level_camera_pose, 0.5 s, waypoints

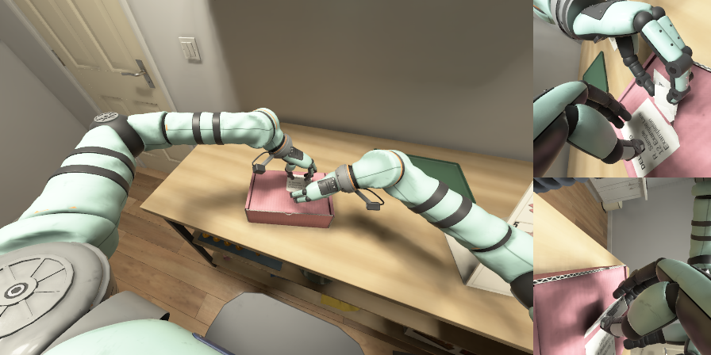R 80 409 282, -34 82 46, -91 -16 -39, 25, tips 13 20 104, 18 58 105, 3 59 105. L 78 401 343, 6 99 13, -99 4 12, 26, tips 14 -20 104, 18 -59 106, 4 -58 105. Base. Head 21 42. Camera 512, -4 76 65, 100 5 0
R520602320466582546409484461025t500500500i500500500m500500500 L520600336506599513401504512026t500500500i500500500m500500500 B500500500 E500500

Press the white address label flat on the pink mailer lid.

Ri500501500 L521602337506599513401504512026t499500500
